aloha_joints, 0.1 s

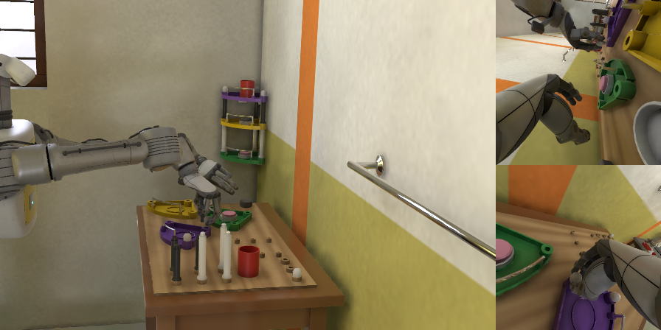R joints 99 13 -91 88 74 -99 139, 637 105 62, 0 0 -100, 70 -71 0, 14, tips 16 35 134, 26 66 135, 7 64 135, -11 47 60. L joints 38 64 -26 88 128 -41 -102, 753 334 90, 75 -31 -58, 5 90 -43, 64, tips 12 -11 134, 26 -91 136, 7 -90 136, -11 -43 72. Torso joints 554. Base. Camera 364 -1765 663, 20 95 -22, 98 -20 3
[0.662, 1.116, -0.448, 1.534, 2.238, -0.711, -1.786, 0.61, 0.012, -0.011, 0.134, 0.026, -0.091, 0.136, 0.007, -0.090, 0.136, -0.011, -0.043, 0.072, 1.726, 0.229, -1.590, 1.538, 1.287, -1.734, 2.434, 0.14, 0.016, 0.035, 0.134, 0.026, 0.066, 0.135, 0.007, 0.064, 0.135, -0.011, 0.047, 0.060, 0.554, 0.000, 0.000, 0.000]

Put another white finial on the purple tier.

[0.662, 1.116, -0.448, 1.534, 2.238, -0.711, -1.786, 0.61, 0.012, -0.010, 0.134, 0.026, -0.091, 0.136, 0.007, -0.090, 0.136, -0.011, -0.043, 0.072, 1.724, 0.234, -1.594, 1.555, 1.281, -1.738, 2.447, 0.00, 0.016, 0.054, 0.128, 0.024, 0.054, 0.131, 0.007, 0.057, 0.132, -0.011, 0.047, 0.060, 0.554, 0.000, 0.000, 0.000]
